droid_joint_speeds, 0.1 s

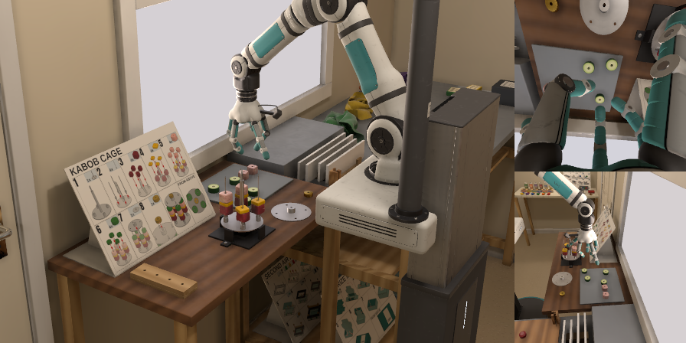R joints 11 25 105 0 50 -54, 569 -100 1040, -1 -1 -100, 73 68 -1, 36, tips 0 -26 146, 111 -36 131, 16 21 146, -15 21 146, -113 -37 129. Torso joints 754. Base. Camera -640 1687 1918, 50 -76 -41, -84 -55 0

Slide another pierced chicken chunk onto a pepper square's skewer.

[0.19, 0.33, -0.42, 0.01, 0.13, 0.50, 0.77, 0.000, 0.000, 0.000, 0.000, 0.000, 0.000, 0.000, 0.000, 0.000, 0.000, 0.000, 0.000, 0.000, 0.000, 0.000, 0.000, 0.000, 0.000, 0.00]
